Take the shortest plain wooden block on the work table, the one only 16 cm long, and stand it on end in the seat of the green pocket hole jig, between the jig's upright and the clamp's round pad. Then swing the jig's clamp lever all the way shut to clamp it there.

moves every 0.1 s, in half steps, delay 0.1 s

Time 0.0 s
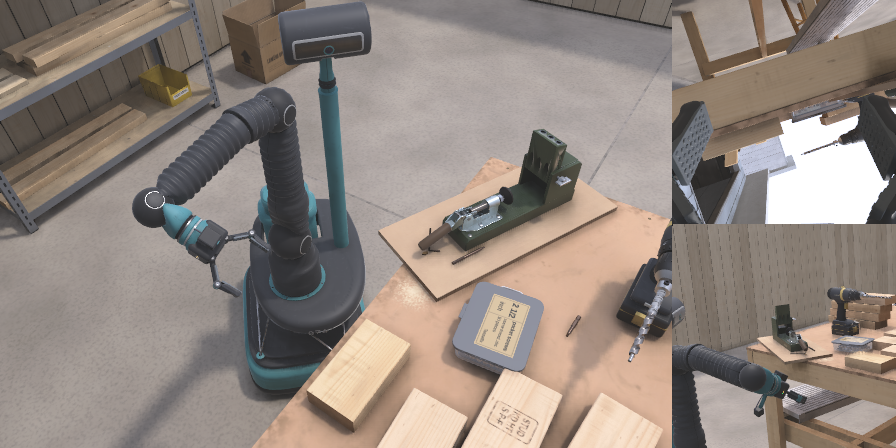C545 R446707423579552468550473582096e451678522

hold
R500494500
R500480500e500482500
R500464500e500464500
R500452500e500454500
R500448500e500456500
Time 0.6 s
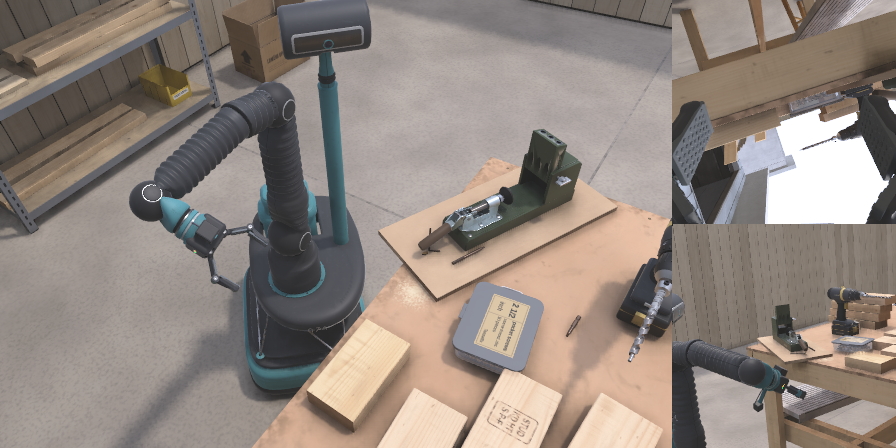C545 R446701423579552468550473582096e451674522

R500452500e500458500
R500464500e500458500
R500480500e500466500
hold
hold
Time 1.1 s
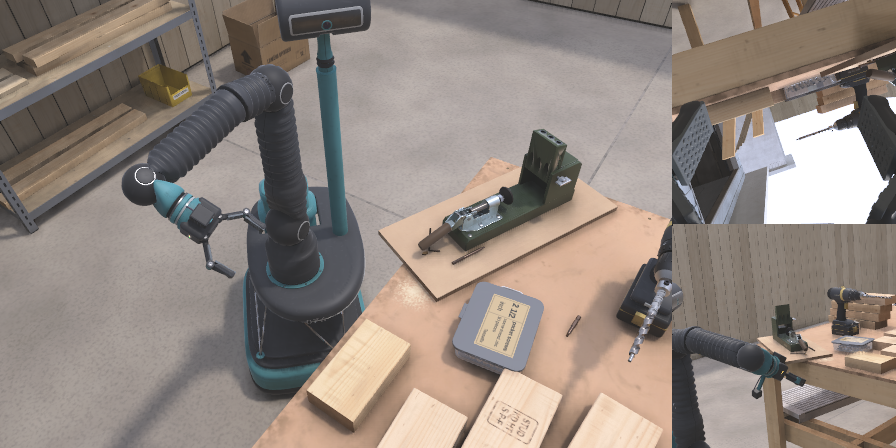C545 R446692423579552469550473582096e451663522

hold
hold
hold
R504498495492494507500
R508496491483486515500
R514494483472476521500
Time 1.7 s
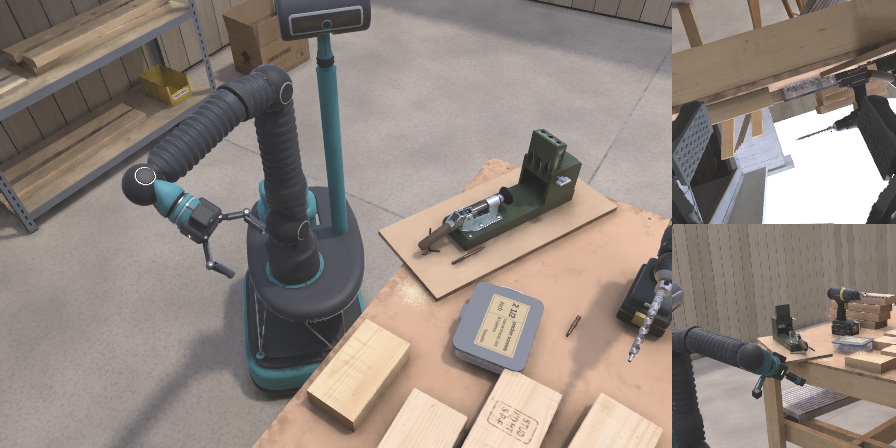C545 R446692422579553469549477584096e451663522

R518492478463468530500
R521490474458462536500
R524488473457458537500
R525488469454454538500
R525488469454452538500
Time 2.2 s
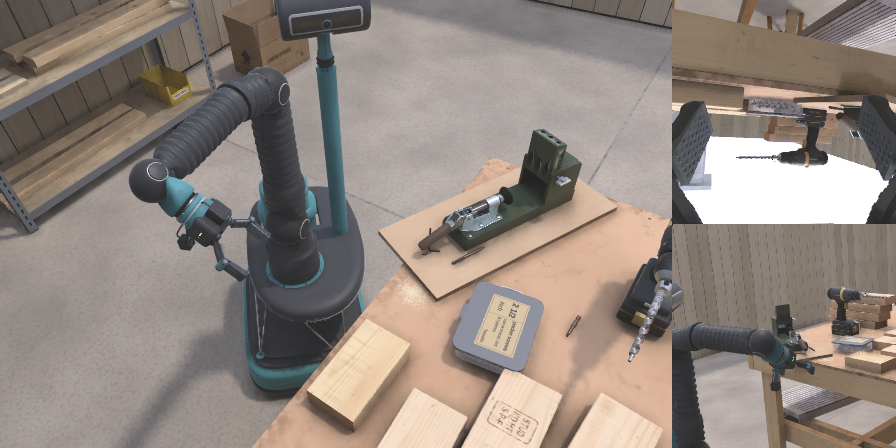C545 R451690416572564473523515596096e449663519

R525490469457450537500
R527488470460450537500
R527488470463448537500
R527488470463446537500
R527490470464446535500
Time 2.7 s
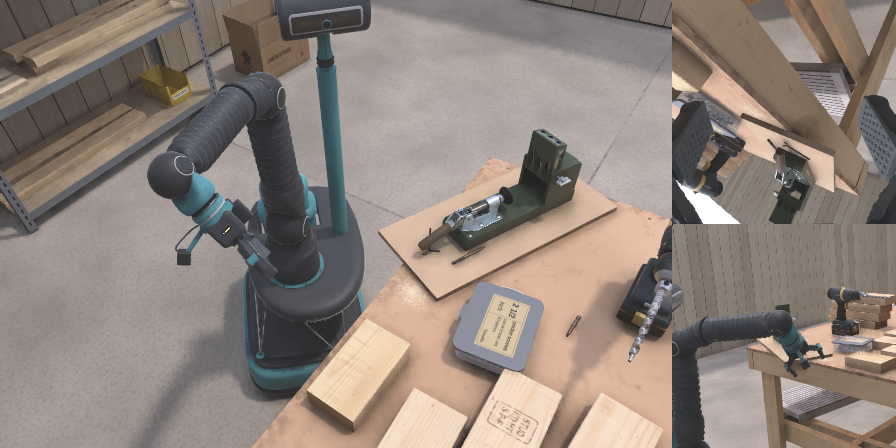C545 R458687408559577476468549581096e447663513

R528490469464444535500
R528490469467444535500
R528490469468442536500
R527490470471442536500
R527492470472440534500
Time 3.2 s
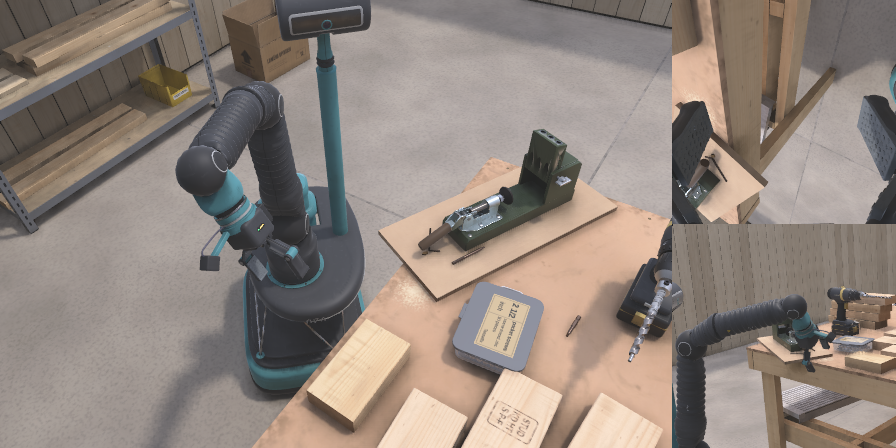C545 R465684400543587477420549534096e447664504

R527492470474440535500
R528492469475440537500
R528492469478438536500
R527492470481438536500
R528492471481438536500
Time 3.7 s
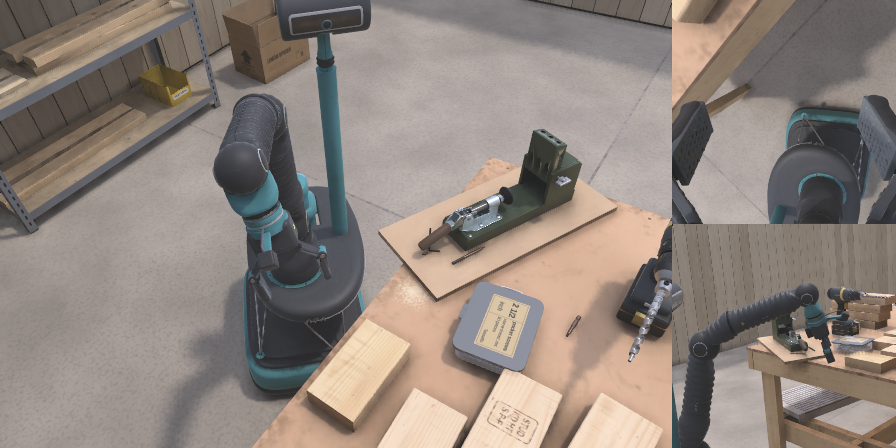C545 R472682392525594476405519475096e450666494

R530492470483438537500
R530492470485436537500
R530494470487436538500
R528494471489438540500
R528494471491438539500
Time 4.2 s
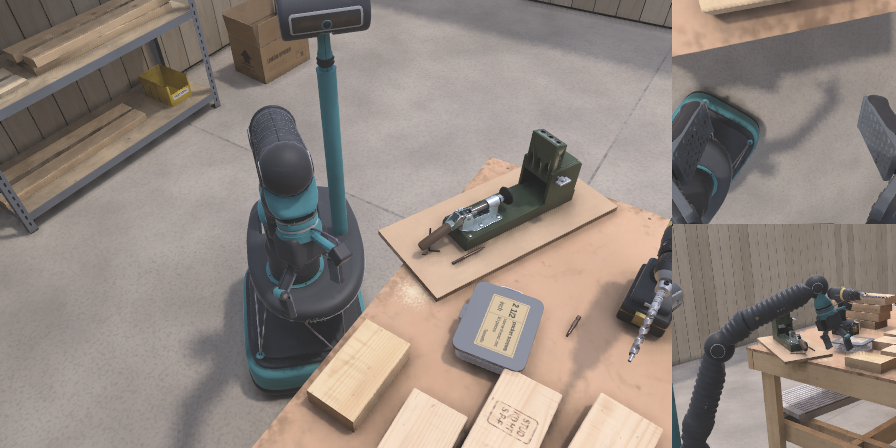C545 R480679384508596472435483426096e456669483

R530494470494438539500
R530496470496438540500
R531496471496438543500
R531496471499438543500
R531498471500438544500
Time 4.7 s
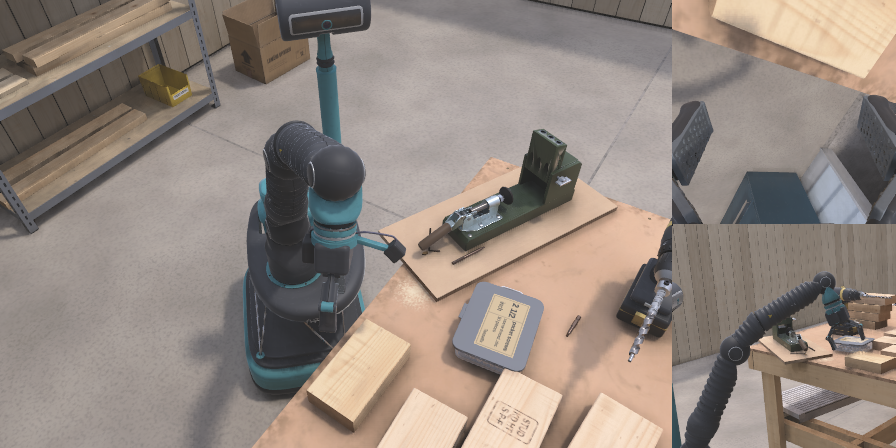C545 R488678376490593466495465406096e465675473

R531502468503440544500
R531502471505440545500
R532504470506442546500
R530502473506448543500
R527506476508454538500
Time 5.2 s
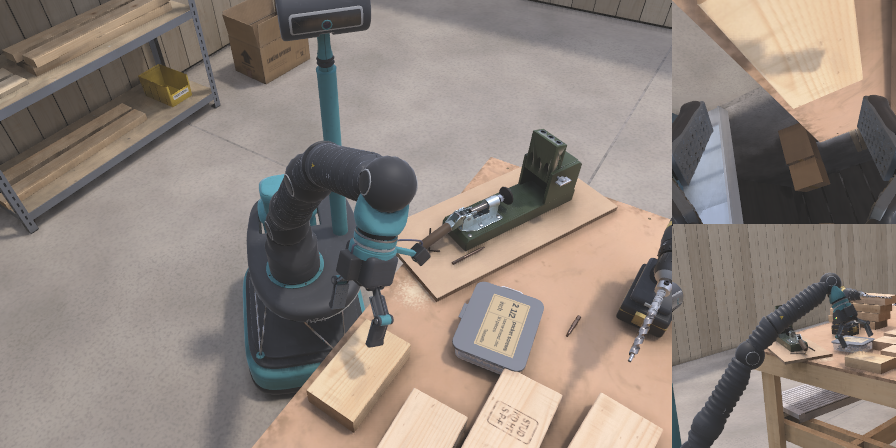C545 R496678369473587459557480420096e476683463

R518504484507464529500
R512502489504476521500
R505500494501488511500
hold
hold
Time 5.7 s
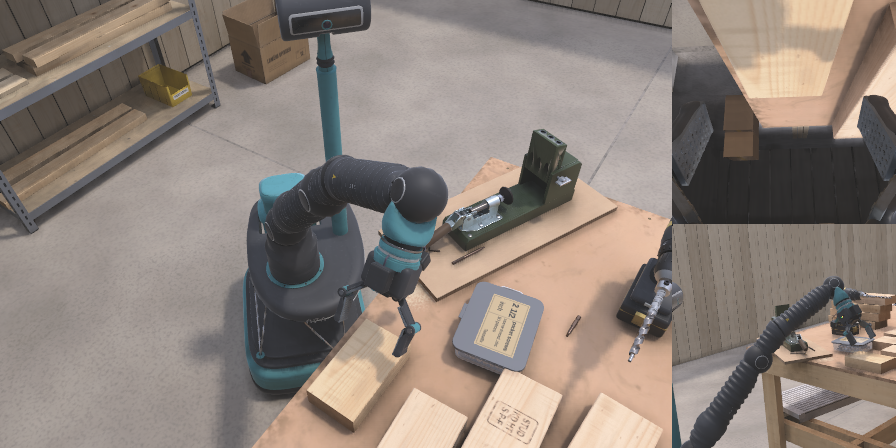C545 R501679364465582454580500440096e482688459

hold
R498516499
R497532500
R496546502
R497552503500500497500
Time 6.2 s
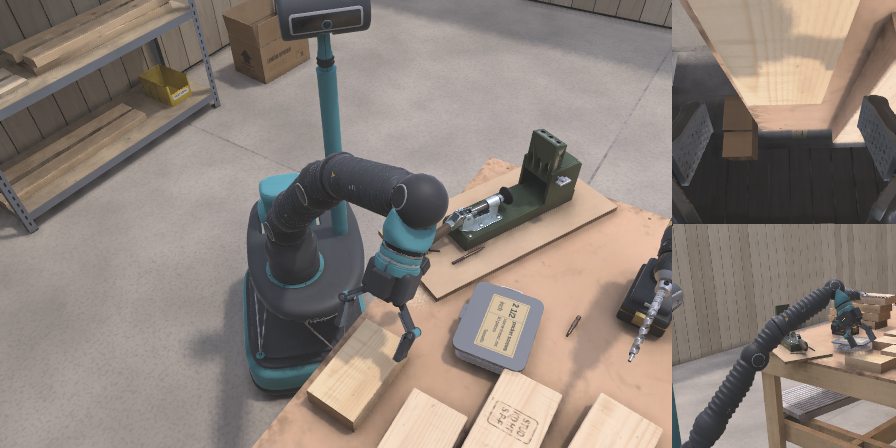C545 R500682364465582454580501440096e480684462

R497554503
R499550502
R500546500
R500536500
R499520502
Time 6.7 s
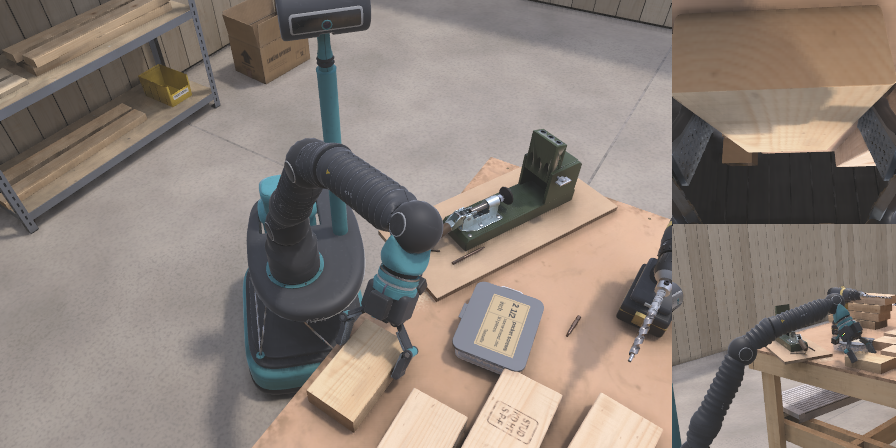C545 R500697364466582454580500440096e474677471

hold
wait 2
R500500500500500500460
R500500500500500500460
R500500500500500500460
hold
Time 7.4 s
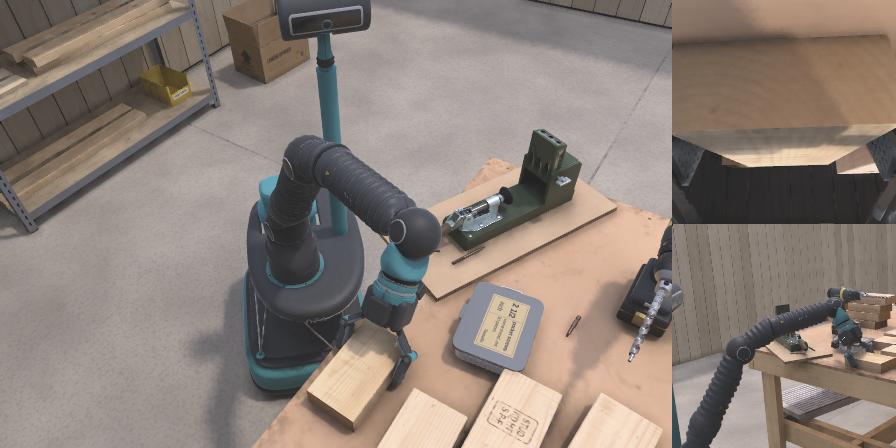C545 R500698365466582454580499440096e474677472

hold
R500500500500500500460
R500496500500500500490
R501482498500500500490
R502462501500500500490
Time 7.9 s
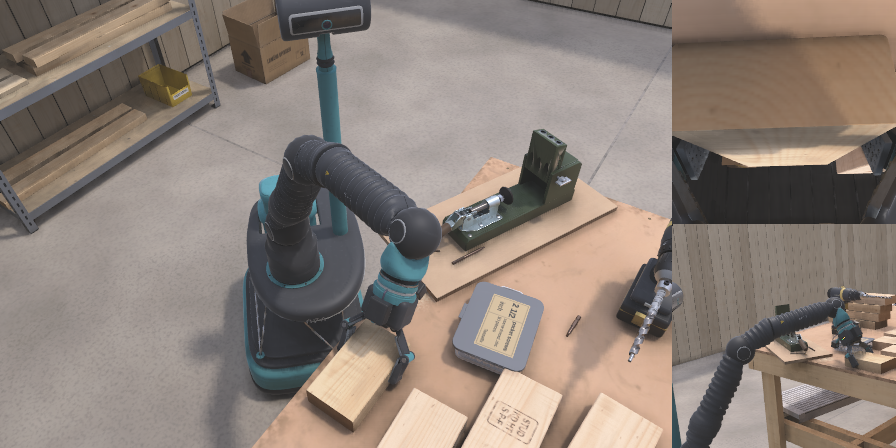C545 R500698365466582454580500440089e474677472

R506442515501502496500
R514428534503502487500
R525426559506504479500
R534432576509504473500
R541440587512506469500
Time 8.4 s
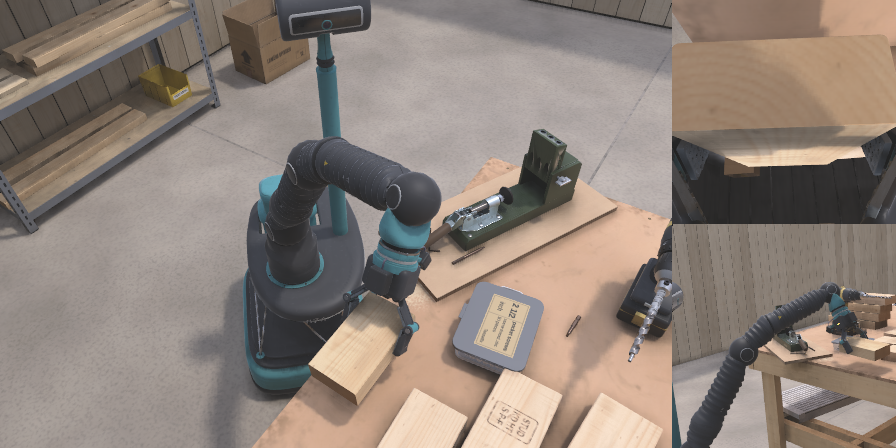C545 R503684371473586457578494438089e476679470

R541444590515506466500
R542452588516506467500
R543458586516504467500
R546464583519504467500
R546462583519506467500
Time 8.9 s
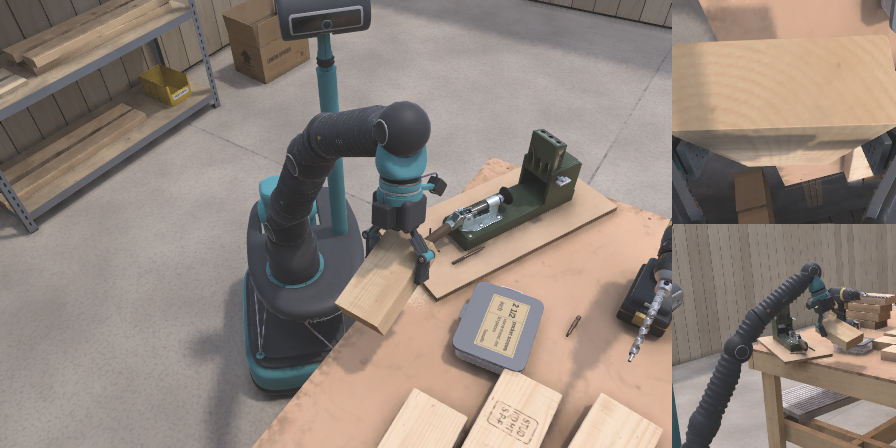C545 R514671394497595469572480433089e475676475

R548464580519506467500
R548464580519506467500
R548462577521504468500
R551462574522504469500
R553462571524504470500
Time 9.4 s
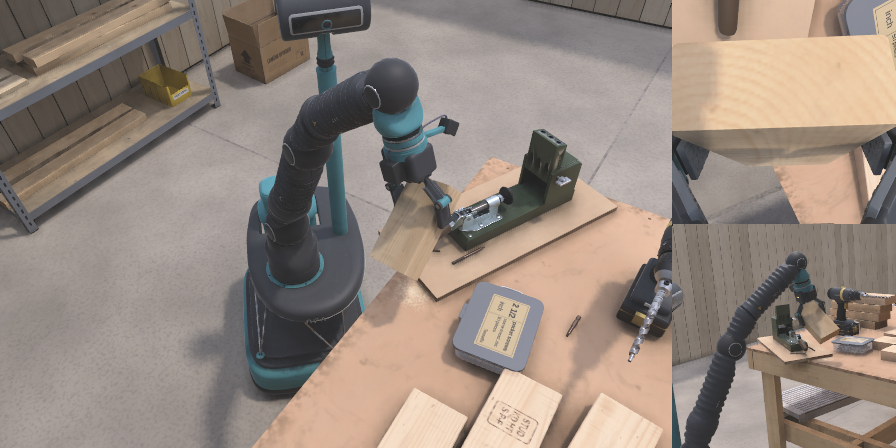C545 R527661415525596485561472426089e474673480

R554462570525504469500
R558464565527504470500
R561466562528502471500
R566470556529502474500
R568474550530500475500
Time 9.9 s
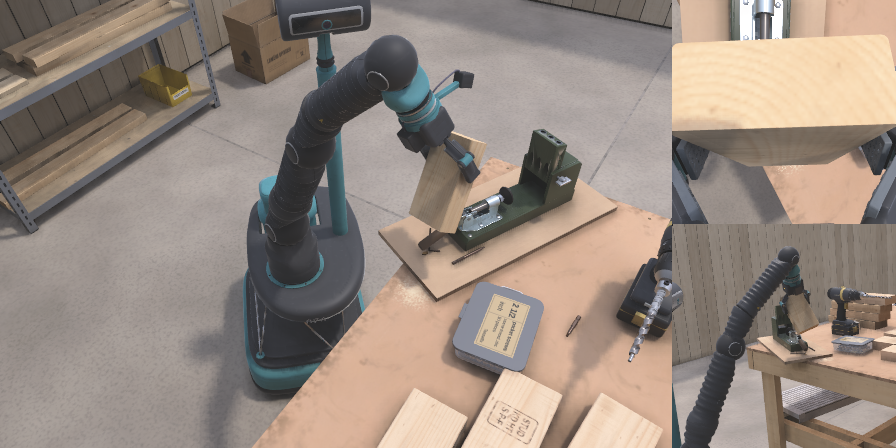C545 R542652432549587504551475418089e475673481

R576480543530500475500
R579484538532500477500
R584488537533500478500
R587496532535498479500
R583498528531498481500
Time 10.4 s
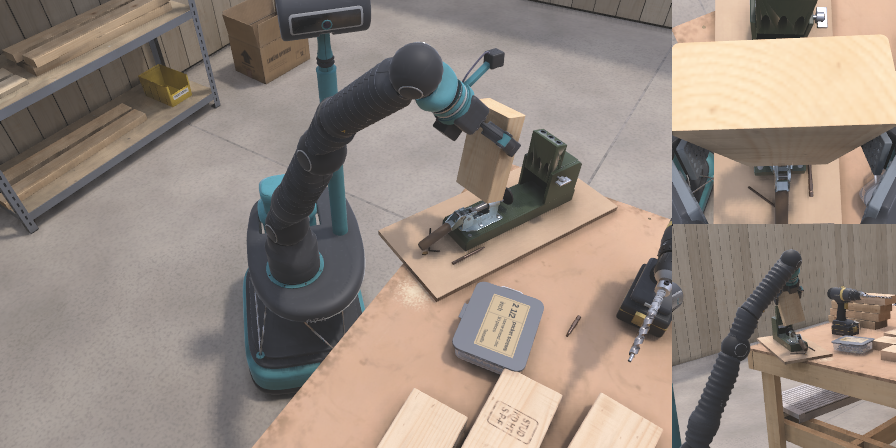C545 R562647444565572526547489413089e481677478

R575502525527500483500
R556510520519500489500
R534516515
R516514505
hold
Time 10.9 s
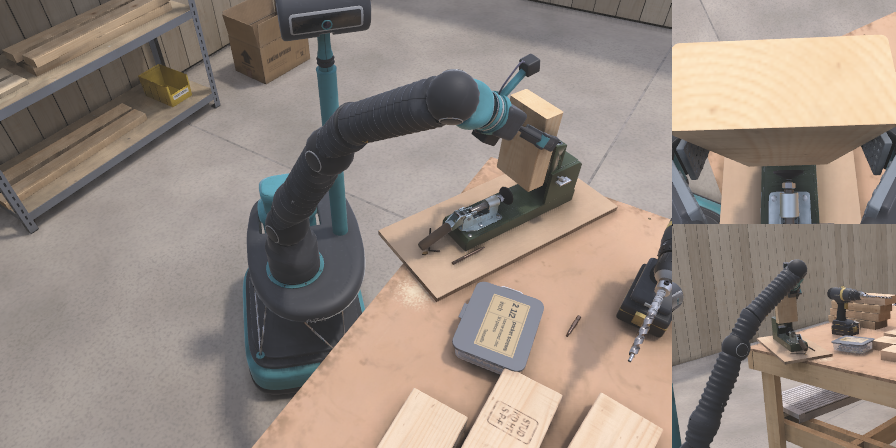C545 R578649450572558539548500412089e485677480

R500500500
hold
hold
R502510501501500498500
R505524504
R508536506500502497500
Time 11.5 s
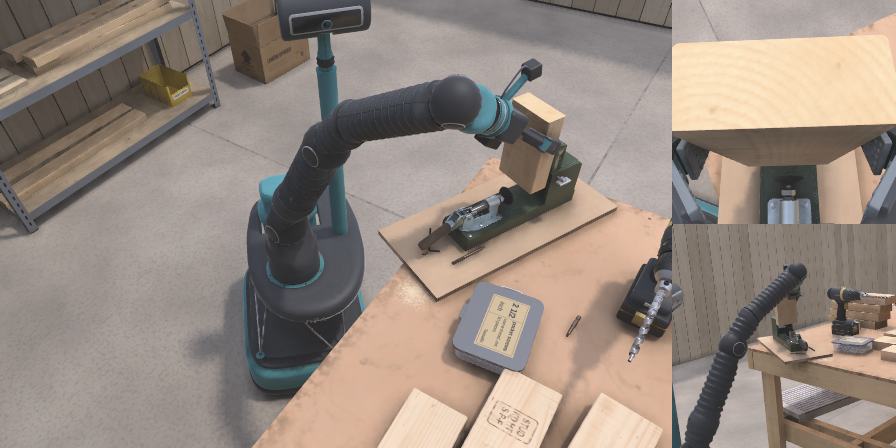C545 R579652450572557540548500412089e483676482

R511542506
R509540508
R509536505500500500500
R505528504
R503524503
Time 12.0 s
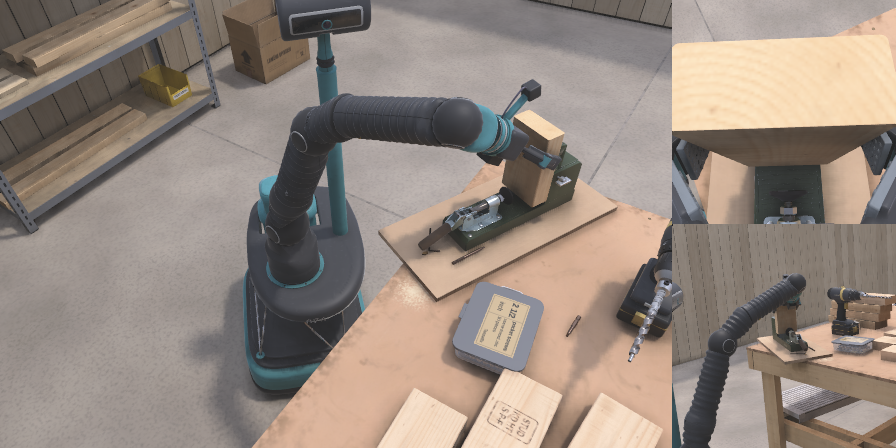C545 R582662452573556539547500412089e477671489

R503518503
R502512501
R500506500
hold
hold
R500502500500500500510
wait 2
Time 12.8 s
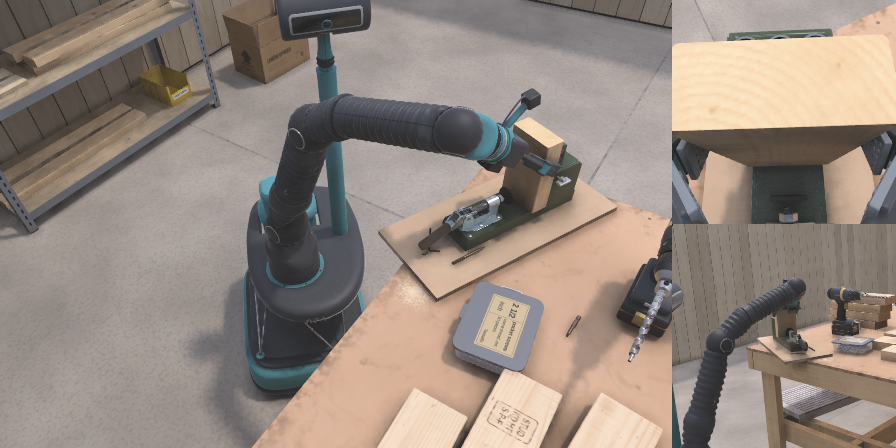C545 R583666452573556539547500412089e476670491

hold
hold
hold
R491498495
R478496490
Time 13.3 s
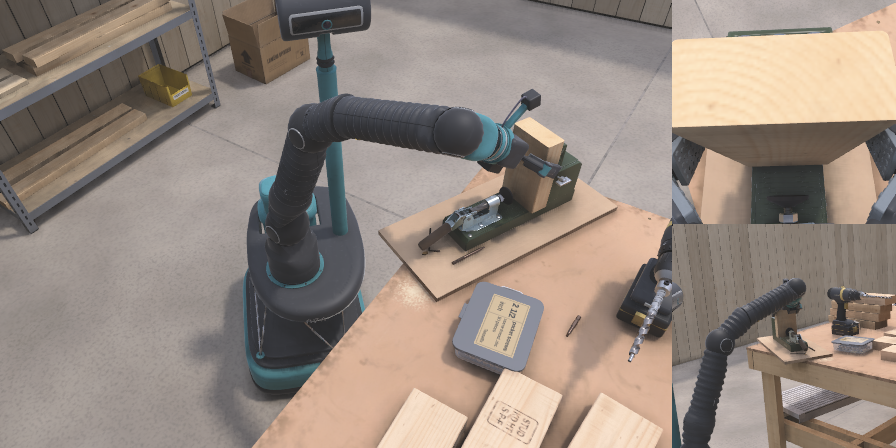C545 R583666452573556539547500412096e476670491

R458496479
R440500467
R421504457499500502500
R412508452498500506500
R408514451495500509500
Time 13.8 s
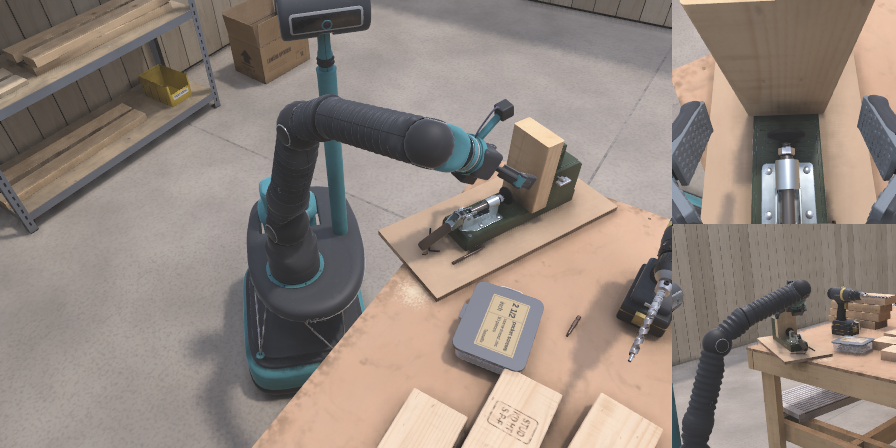C545 R568666444573557538547499412096e470669491

R408520449494500511500
R407522450493500512500
R408526449493500515500
R408530451493500515500
R411536451493500515500
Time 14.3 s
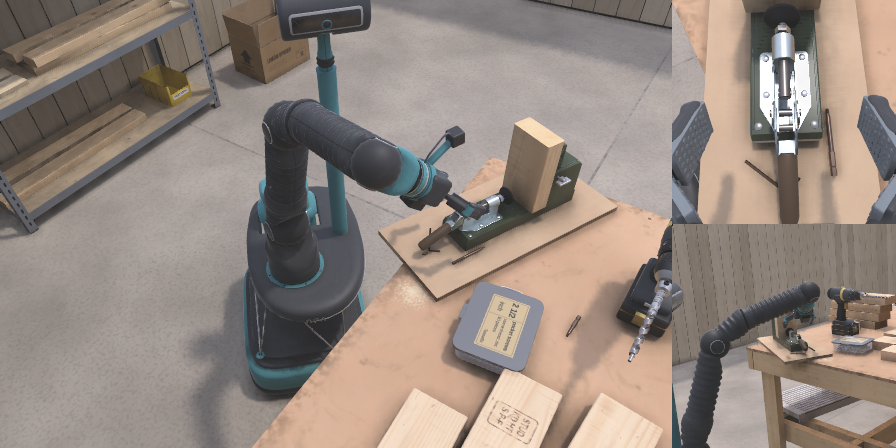C545 R544671431567566535547499412096e463668491

R426548461496498512500
R450564473498498509500
R473564486498500506500
R491550495
R498532499
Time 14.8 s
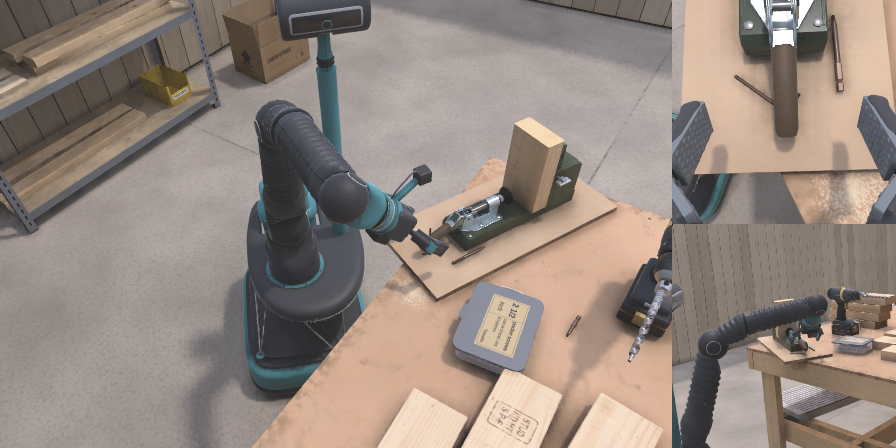C545 R529685424562571533547500412096e459667491

hold
hold
hold
R500500500500500500460
R500500500500500500460
R500500500500500500460
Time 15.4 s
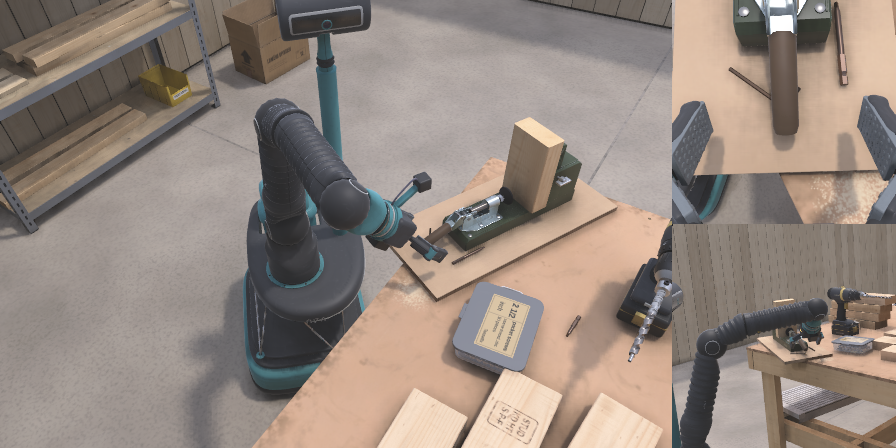C545 R530688424562571533547500412096e458667492

R500500500500500500460
R500500500500500500460
R500500500500500500460
R499500502500500500460
hold
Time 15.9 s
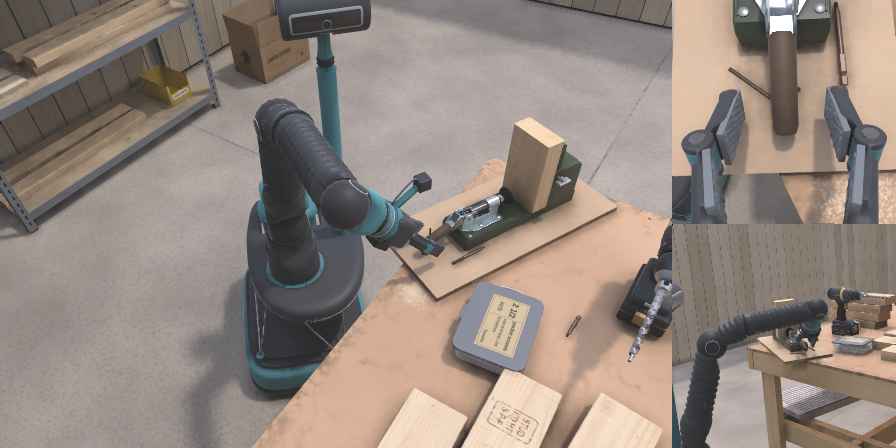C545 R530688424562571533547500412054e458667492

hold
hold
R500500500
hold
R498490499499500502496
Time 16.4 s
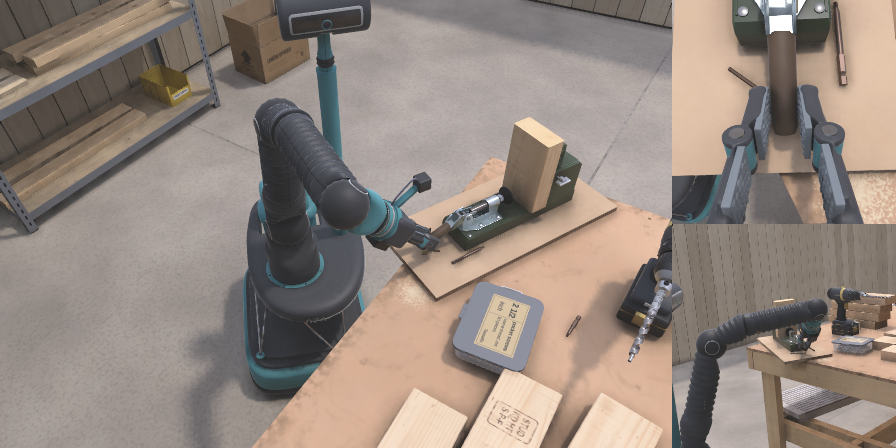C545 R530688424562571533547500412019e458667492

R495474496
R497454497499498502500
R500440500499500502500
R511432506499500502500
R521432512499500502500
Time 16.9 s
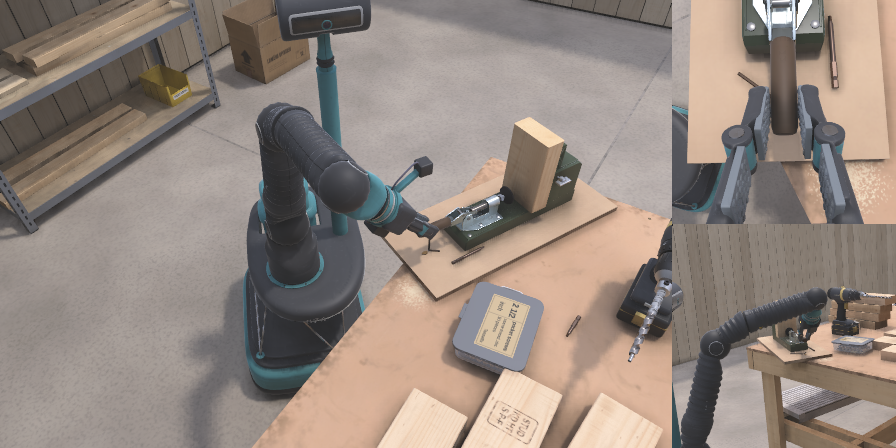C545 R529678423560574532547500412019e460668489

R533438516497500503500
R544444522496500505500
R553454527496500505500
R560466531498500506500
R565480534497500507500
